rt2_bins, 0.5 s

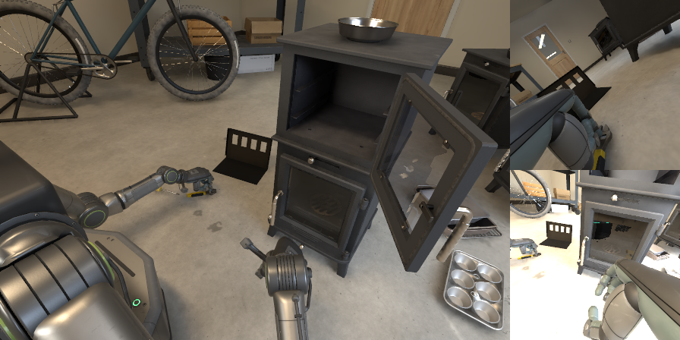R 459 -351 264, 0 43 -90, 100 0 0, 11, tips 21 35 128, 21 76 130, 8 52 89, -12 48 78, -26 46 71. L 790 200 26, 36 -10 -93, -90 24 -37, 0, tips 25 -52 95, 21 -56 148, 7 -52 89, -12 -48 78, -27 -46 71. Camera 55 -580 921, 66 46 -59, 59 -81 3

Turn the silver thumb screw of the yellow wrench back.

0 128 128 128 128 128 128 230 128 128 128 128 128 128 128 128 128 128 128 128 128 128 128 126 129 126 128 128 128 255 128 128 128 128 128 128 128 128 128 128 128 128 128 128 128
